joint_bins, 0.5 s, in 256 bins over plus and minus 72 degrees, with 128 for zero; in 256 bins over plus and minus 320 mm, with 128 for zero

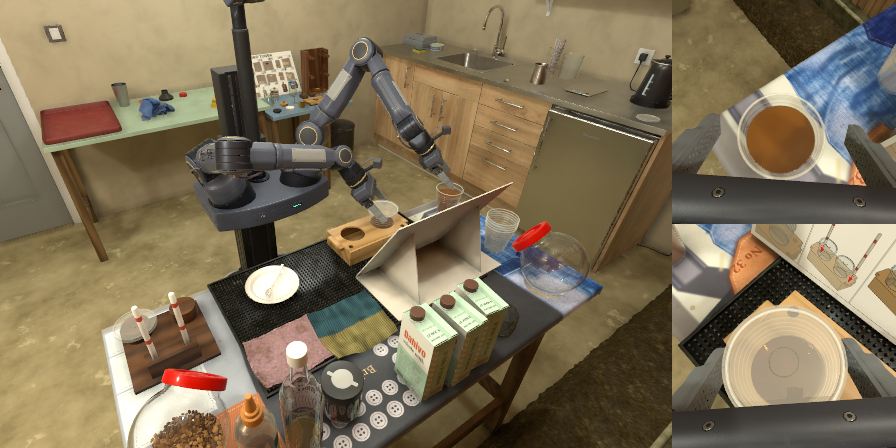R joints -8 67 54 91 82 -47 52, 497 205 108, 44 49 -76, 75 -67 0, 96. L joints 42 18 25 106 92 -39 89, 495 489 143, 44 50 -74, 75 -66 0, 107. Torso joints 460. Base. Camera 1276 -491 782, -68 45 -58, 55 84 0

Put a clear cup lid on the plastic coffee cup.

127 126 129 127 130 126 127 250 128 128 128 128 128 128 128 249 128 128 128 128
